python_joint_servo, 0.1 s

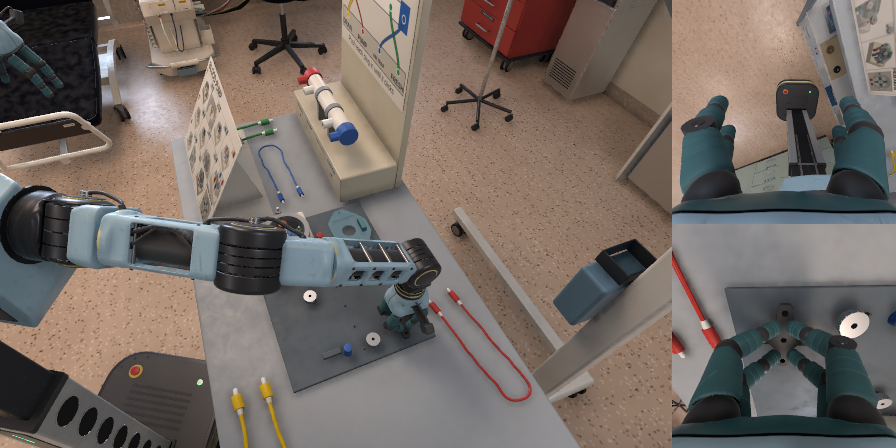R joints 41 102 -90 55 -50 59 1, 177 -752 36, 0 0 -100, -51 86 0, 4, tips 19 -10 130, 19 10 129, -19 11 130, -19 -12 129. L joints 105 35 -72 94 -75 115 -26, 446 138 356, 0 0 -100, 0 -100 0, 112, tips 19 66 131, 19 -66 131, -19 -66 131, -19 66 131. Torso joints 736. Base. Camera -233 -677 848, 62 10 -78, 16 -99 0
right.servo_j([0.721, 1.783, -1.567, 0.963, -0.875, 1.032, 0.020])
right.gripper.move(0.004)
right.move_thumb(0.019, -0.010, 0.130)
right.move_index(0.019, 0.010, 0.129)
right.move_middle(-0.019, 0.011, 0.130)
right.move_ring(-0.019, -0.012, 0.129)
left.servo_j([1.831, 0.616, -1.265, 1.639, -1.306, 2.001, -0.456])
left.gripper.move(0.112)
left.move_thumb(0.019, 0.066, 0.131)
left.move_index(0.019, -0.066, 0.131)
left.move_middle(-0.019, -0.066, 0.131)
left.move_ring(-0.019, 0.066, 0.131)
torso.move(0.736)
base.move(0.000, 0.000, 0.000)

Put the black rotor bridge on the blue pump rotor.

right.servo_j([0.711, 1.854, -1.506, 1.064, -0.930, 1.050, 0.072])
right.gripper.move(0.000)
right.move_thumb(0.019, -0.004, 0.128)
right.move_index(0.019, 0.001, 0.125)
right.move_middle(-0.019, 0.001, 0.125)
right.move_ring(-0.019, -0.003, 0.125)
left.servo_j([1.830, 0.619, -1.264, 1.641, -1.305, 2.001, -0.457])
